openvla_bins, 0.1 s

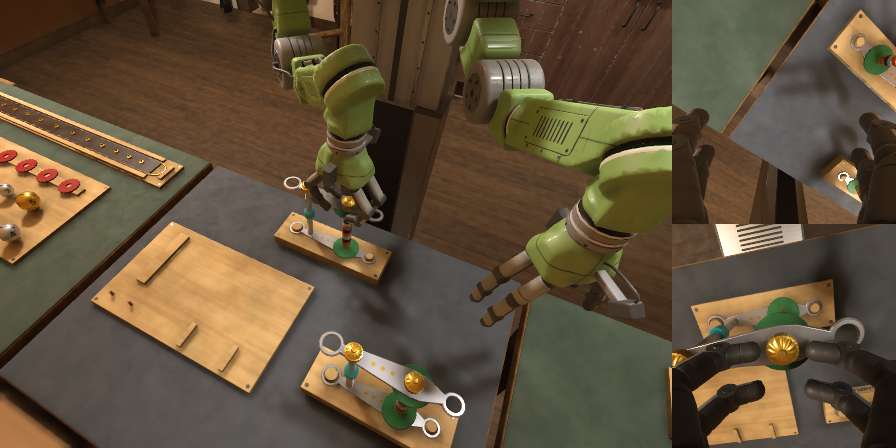R 14 -26 684, -1 63 77, 81 46 -36, 34, tips 19 -25 131, 18 25 130, -18 25 131, -18 -24 131. L 273 104 514, -1 63 77, -99 12 -11, 126, tips 18 74 147, 18 -74 147, -18 -74 147, -18 74 147. Base. Camera 1540, 1 -64 -77

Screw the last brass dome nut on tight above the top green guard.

128 126 126 128 128 128 67 128 128 128 128 128 128 128 128 128 128 128 128 128 128 128 128 128 128 255 128 128 128 128 128 128 128 128 128 128 128 128 128 128 128
